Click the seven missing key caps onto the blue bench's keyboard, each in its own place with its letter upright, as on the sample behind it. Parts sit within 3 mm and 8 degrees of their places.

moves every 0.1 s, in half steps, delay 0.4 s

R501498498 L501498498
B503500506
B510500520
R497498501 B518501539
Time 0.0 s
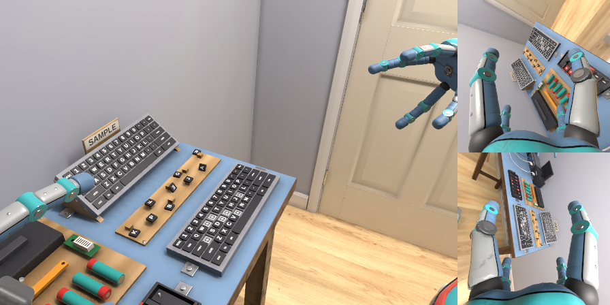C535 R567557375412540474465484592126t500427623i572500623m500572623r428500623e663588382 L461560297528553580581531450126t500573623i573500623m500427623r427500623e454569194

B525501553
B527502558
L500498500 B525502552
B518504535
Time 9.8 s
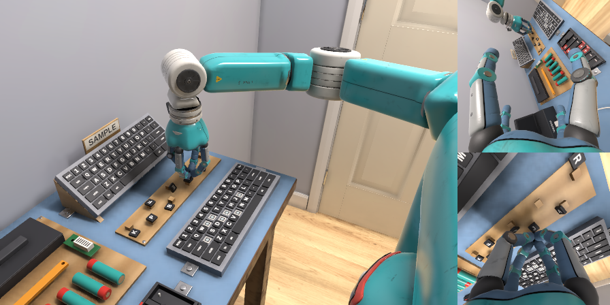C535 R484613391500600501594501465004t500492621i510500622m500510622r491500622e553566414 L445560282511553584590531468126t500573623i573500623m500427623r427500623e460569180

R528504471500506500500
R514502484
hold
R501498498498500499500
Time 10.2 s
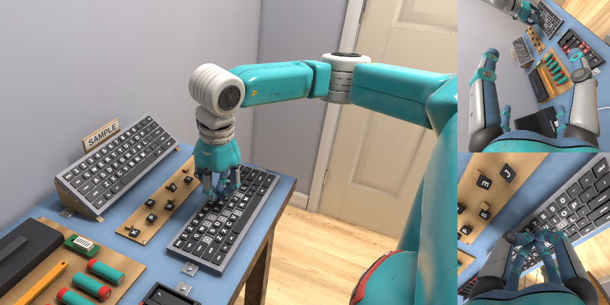C535 R498613376500600501590500457004t500492621i510500622m500510622r491500622e558569416 L445560282511553584590531468126t500573623i573500623m500427623r427500623e460569180

hold
hold
R500504500
R500512500
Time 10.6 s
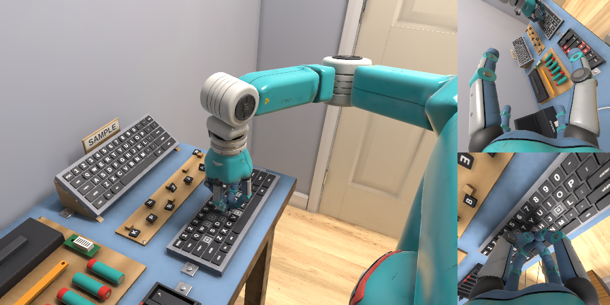C535 R500614373500600501589500455004t500492621i510500622m500510622r491500622e558570416 L445560282511553584590531468126t500573623i573500623m500427623r427500623e460569180

R501514498
R501510498
R501508498
R501508498
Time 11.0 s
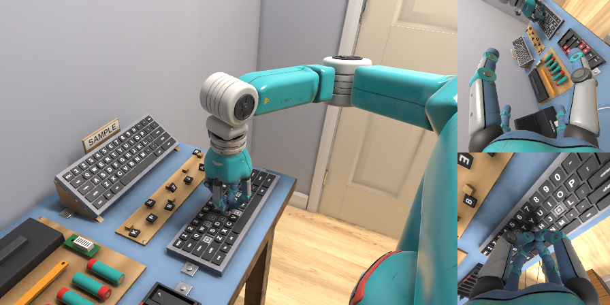C535 R500615373500600500589500455004t500492621i510500622m500510622r491500622e558571415 L445560282511553584590531468126t500573623i573500623m500427623r427500623e460569180

R501508498
hold
hold
R501500498t500503498i493500496m500493496r507500496
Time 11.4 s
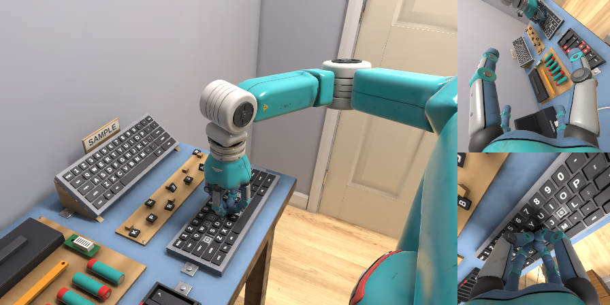C535 R500618373500600500589500455004t500492621i510500622m500510622r491500622e558572415 L446560282511554584590531468126t500573623i573500623m500427623r427500623e460569180

R498494499500502500500t500499500i498500499m500498499r502500499
R495482509500508500500t500495502i503500501m500503501r497500501
R488468523499518502500t500493502i505500501m500505501r495500501
R480464548500530500500r494500501
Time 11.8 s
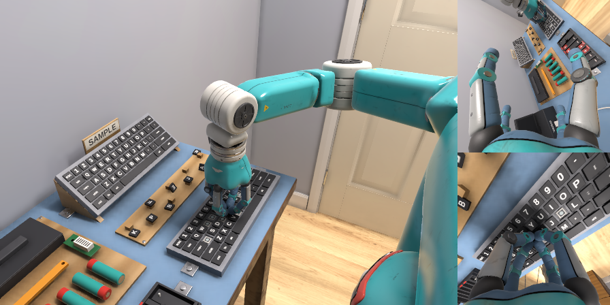C535 R500618373500600500589500455004t500492621i510500622m500510622r491500622e558572415 L446560282511553584590531468126t500573623i573500623m500427623r427500623e460569180

R473468569500538500500t500504500i497500501m500497501r503500501
R465474585500540500500t500505500i496500501m500496501r504500501
R459482592500540500500t500505500i495500500m500495500r505500500
R461490586500542500500t500505500i494500500m500494500r506500500
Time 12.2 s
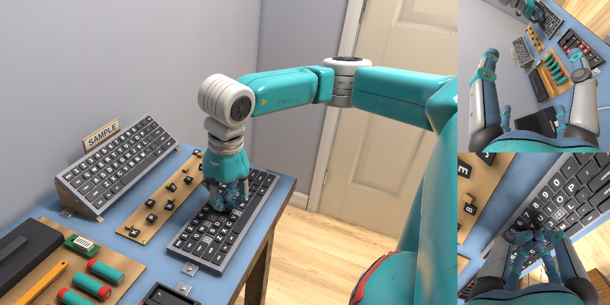C535 R499615376500600500586500449010t500488623i512500622m500512622r489500622e558570416 L446560282511553584590531468126t500573623i573500623m500427623r427500623e460569180

R469496574500540500500t500505500i494500500m500494500r506500500
R478498554502532501500t500505499i494500499m500494499r506500499
R486500535502522501500t500505497i493500496m500493496r507500496
R494500517t500506497i491500495m500491495r509500495
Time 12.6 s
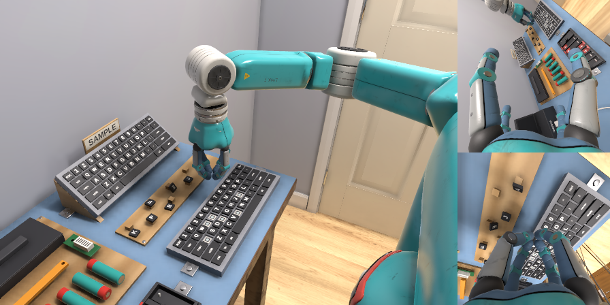C535 R491610393500600500568500426006t500491623i510500624m500510624r490500624e559566417 L446560282511553584590531468126t500573623i573500623m500427623r427500623e460569180

hold
Rm500492496
hold
hold
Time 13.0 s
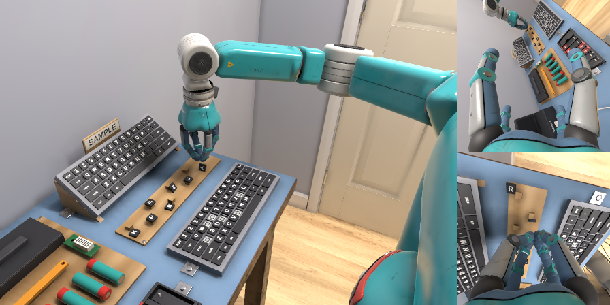C535 R486610406501600500548500412000t500493624i508500625m500507624r492500625e557565416 L445560282511554584590531468126t500573623i573500623m500427623r427500623e460569180

R509502497500504500500
R518508491500508500500i492500496r508500496
R525518489500510500500t500505497
R527526490500510500500
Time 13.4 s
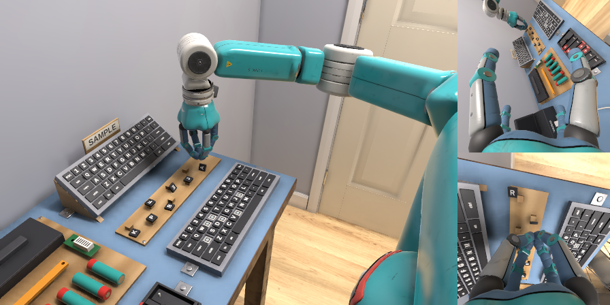C535 R485610406500600500547500412000t500494624i507500624m500507624r493500624e557565416 L445560282511554584590531468126t500573623i573500623m500427623r427500623e460569180

R517530493500512500500i493500496m500493496
R508528496500512500500
R501522498r507500496
R500514500
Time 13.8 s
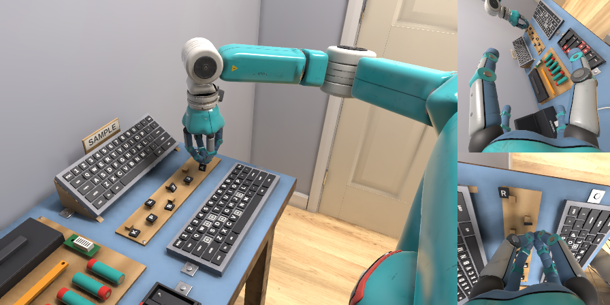C535 R489613405501600500542500409000t500494624i507500624m500507624r493500624e561567417 L445560282511554584590531468126t500573623i573500623m500427623r427500623e460569180

R497506501
R492500504t500504497
R488498504
R485498506
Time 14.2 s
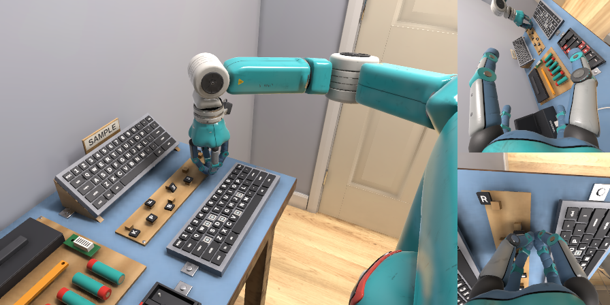C535 R490619404500600500536500407000t500494624i507500624m500507624r493500624e562570417 L445560282511554584590531468126t500573623i573500623m500427623r427500623e460569180

R485496506
R488496504
R490496505
R492494504
